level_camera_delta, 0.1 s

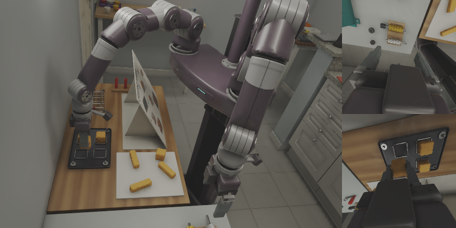R -217 724 708, 1 100 1, -17 0 99, 39. L 214 596 421, 0 100 1, -16 -1 99, 94. Base. Camera 822, 10 61 79, 99 -15 0

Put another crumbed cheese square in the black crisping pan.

R481507507501501501497 L500500500 B500500500
